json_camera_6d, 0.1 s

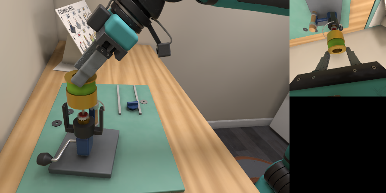R -118 -47 358, -70 67 26, 20 53 -82, 53. Base. Camera 408, 11 -85 -52
{"arm": {"position": [-0.118, -0.047, 0.358], "rotation": [0.690, 0.520, 0.504, 0.202, 0.529, -0.824], "gripper": 0.053}, "base": [0.000, 0.000, 0.000]}

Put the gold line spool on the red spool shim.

{"arm": {"position": [-0.120, -0.029, 0.368], "rotation": [0.690, 0.520, 0.504, 0.202, 0.530, -0.824], "gripper": 0.046}, "base": [0.000, 0.000, 0.000]}
